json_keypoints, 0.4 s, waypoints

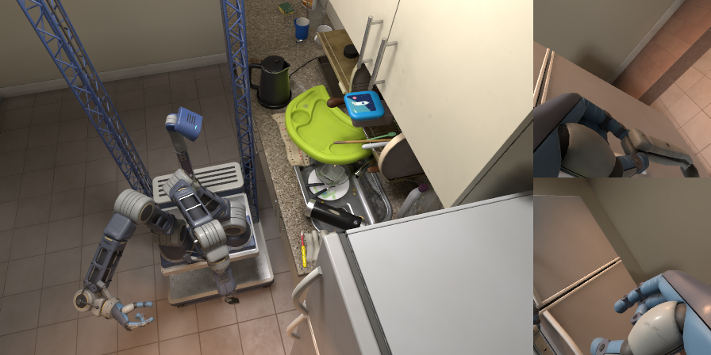R 591 -168 1068, -5 100 -1, 98 5 18, 21, tips 13 16 104, 13 63 105, 5 37 62, -9 34 55. L 591 71 1095, 1 2 -100, -99 -13 -1, 8, tips 13 -24 104, 13 -51 105, 6 -38 53, -9 -36 47. Camera 938 139 2238, -53 11 -84, 22 98 -1
{"right": {"points": [596.8, -287.5, 1069.5, 571.1, -168.7, 1064.3, 611.5, -166.7, 1071.7], "thumb": [12.8, 16.2, 104.2], "index": [13.2, 62.8, 105.4], "middle": [5.5, 37.0, 62.1], "ring": [-8.7, 34.2, 54.9]}, "left": {"points": [589.8, 68.2, 1215.4, 576.9, 69.3, 1095.3, 604.4, 72.9, 1095.6], "thumb": [13.0, -24.0, 104.1], "index": [13.0, -50.8, 105.3], "middle": [5.5, -37.9, 52.7], "ring": [-9.1, -35.8, 46.7]}}

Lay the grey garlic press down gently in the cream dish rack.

{"right": {"points": [595.0, -323.6, 1080.6, 571.0, -205.1, 1066.6, 611.1, -203.1, 1075.0], "thumb": [12.9, 15.9, 104.2], "index": [13.2, 63.0, 105.4], "middle": [5.5, 36.9, 61.4], "ring": [-8.7, 34.2, 54.3]}, "left": {"points": [589.8, 68.2, 1215.9, 580.7, 69.8, 1095.9, 600.5, 72.4, 1096.1], "thumb": [15.7, -48.1, 94.4], "index": [17.9, -26.7, 93.5], "middle": [5.5, -37.4, 53.3], "ring": [-9.1, -35.9, 46.7]}}
